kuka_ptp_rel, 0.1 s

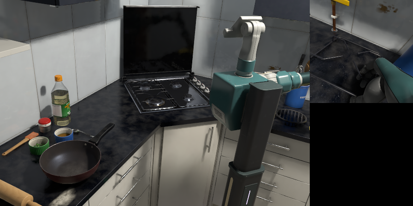R joints 50 104 -83 103 -126 23 -96, 412 -551 929, 25 23 -94, 68 -73 0, 32, tips 16 8 125, 23 62 125, 5 48 122, -10 41 64, -21 39 57. Torso joints 736. Base. Camera -919 829 1751, 82 -36 -45, -37 -93 6

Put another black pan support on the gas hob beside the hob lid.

PTP_REL {A1 0.02, A2 0.00, A3 -0.03, A4 0.00, A5 -0.05, A6 -0.01, A7 0.05}
GRIP(15.4)
SET_thumb({thumb_x -0.1, thumb_y 1.6, thumb_z -0.9})
SET_index({index_x 0.0, index_y -2.4, index_z -0.3})
SET_middle({middle_x 0.1, middle_y -2.0, middle_z 0.1})
